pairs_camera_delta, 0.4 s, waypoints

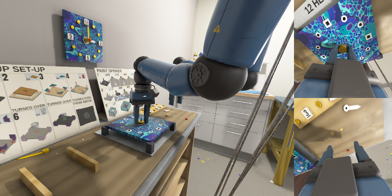R 171 26 821, -5 98 21, 74 -10 66, 70. L -24 93 584, -5 98 21, 94 -2 35, 33. Base. Camera 1136, 5 -98 -21

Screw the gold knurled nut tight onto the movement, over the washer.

L: position x=+1 y=+0 z=+0 rotation rx=+2.9 ry=-50.2 rz=-10.9 | base forward=+0 left=+0 turn_left=+0.0
